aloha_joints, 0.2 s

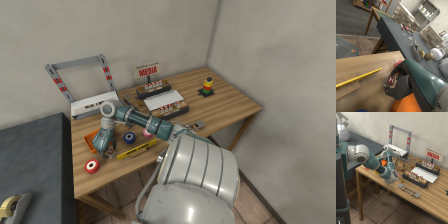R joints 9 40 3 93 77 -95 -76, 437 -295 830, 0 1 -100, 14 99 1, 22, tips 15 21 124, 15 73 125, 7 44 74, -10 40 66, -21 39 60. Torso joints 724. Base. Head -72 47. Camera 78 -81 1445, 22 -65 -73, -95 -32 0
[0.154, 0.699, 0.048, 1.621, 1.346, -1.663, -1.333, 0.23, 0.015, 0.021, 0.124, 0.015, 0.073, 0.125, 0.007, 0.044, 0.074, -0.010, 0.040, 0.066, -0.021, 0.039, 0.060, 0.724, 0.000, 0.000, 0.000, -1.249, 0.813]

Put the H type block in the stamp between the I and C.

[0.154, 0.699, 0.048, 1.621, 1.346, -1.663, -1.332, 0.16, 0.015, 0.026, 0.124, 0.015, 0.068, 0.125, 0.007, 0.044, 0.074, -0.010, 0.040, 0.065, -0.021, 0.039, 0.059, 0.724, 0.000, 0.000, 0.000, -1.247, 0.813]
